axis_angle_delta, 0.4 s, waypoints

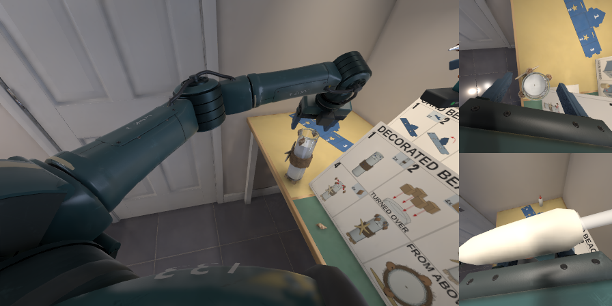R 757 -264 427, 66 45 -60, 59 -80 4, 55. L 629 20 242, 40 15 -91, 35 -94 0, 87. Base. Camera 104 36 567, 65 32 -69, 44 -90 0

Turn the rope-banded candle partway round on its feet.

right position: -0.1 0.0 0.1; gripper: 5.3
left position: 0.5 -0.2 -4.9; rotation: -0.48 -0.77 -0.42 0.1; gripper: 8.1
base: 0.0 0.0 0.0
